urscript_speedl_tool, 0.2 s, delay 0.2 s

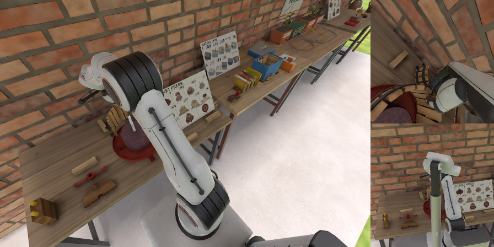R -368 637 659, 36 93 7, -55 15 82, 7, tips 22 49 177, 33 81 178, 8 75 177, -14 61 80, -31 59 72. Base. Camera 862, 0 77 63, 100 0 0

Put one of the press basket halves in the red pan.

speedl(in_tool([-0.012, -0.005, 0.005, 0.02, 0.00, 0.05]), a=5)
rq_move(255)
set_thumb([0.000, 0.000, 0.000])
set_index([0.000, 0.000, 0.000])
set_middle([0.000, 0.000, 0.000])
set_ring([0.000, 0.000, 0.000])
set_little([0.000, 0.000, 0.000])
set_base([0.000, 0.000, 0.00])
